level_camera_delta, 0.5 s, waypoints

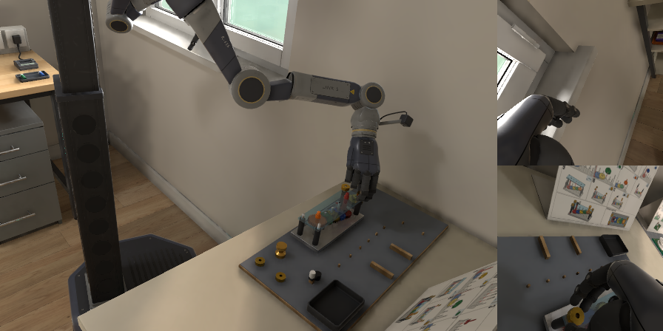R 333 580 849, 1 100 0, -8 0 -100, 20, tips 15 30 124, 24 65 125, 6 65 125, -9 40 65, -22 40 59. L -106 419 1399, -17 98 -1, -98 -17 -7, 96, tips 15 12 123, 21 -106 124, 4 -106 125, -13 -107 122, -28 -104 102. Base. Camera 671, 4 53 85, 100 -8 0

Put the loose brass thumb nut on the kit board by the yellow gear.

R500496500500418500480t501513496i499495498m500494498r499500496l501500497 L499500500 B500500500
